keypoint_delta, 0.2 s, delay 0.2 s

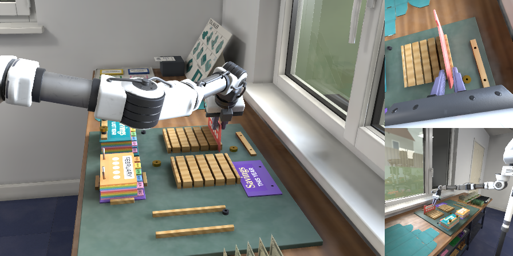R 93 531 1235, -9 86 50, 98 0 18, 18. Base. Camera 627, 1 40 92, 100 -2 0

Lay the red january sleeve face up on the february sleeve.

R499506499502500501502499501
